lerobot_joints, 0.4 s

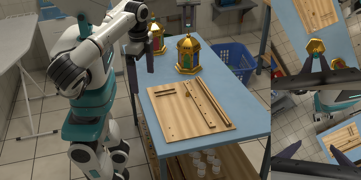R joints 155 48 -116 110 -43 100 -104, 320 -220 402, 0 0 -100, 32 95 0, 128. L joints 120 56 -110 59 -78 104 -86, 508 493 300, 0 -1 -100, -100 -3 0, 27. Torso joints 390. Base. Camera 453 -1087 982, -15 80 -58, 99 11 -10
{"right_j1.pos": 155.4, "right_j2.pos": 47.7, "right_j3.pos": -116.1, "right_j4.pos": 110.4, "right_j5.pos": -42.7, "right_j6.pos": 100.5, "right_j7.pos": -104.1, "right_grip.pos": 100, "left_j1.pos": 120.4, "left_j2.pos": 55.8, "left_j3.pos": -109.5, "left_j4.pos": 59.5, "left_j5.pos": -78.0, "left_j6.pos": 103.7, "left_j7.pos": -85.7, "left_grip.pos": 21, "t1.pos": 389.7, "forward.pos": 0.0, "left.pos": 0.0, "turn_left.pos": 0.0}

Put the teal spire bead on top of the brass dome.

{"right_j1.pos": 155.4, "right_j2.pos": 47.7, "right_j3.pos": -116.1, "right_j4.pos": 110.4, "right_j5.pos": -42.7, "right_j6.pos": 100.5, "right_j7.pos": -104.1, "right_grip.pos": 100, "left_j1.pos": 119.7, "left_j2.pos": 56.3, "left_j3.pos": -109.6, "left_j4.pos": 60.4, "left_j5.pos": -78.4, "left_j6.pos": 102.5, "left_j7.pos": -85.4, "left_grip.pos": 0, "t1.pos": 389.8, "forward.pos": 0.0, "left.pos": 0.0, "turn_left.pos": 0.0}
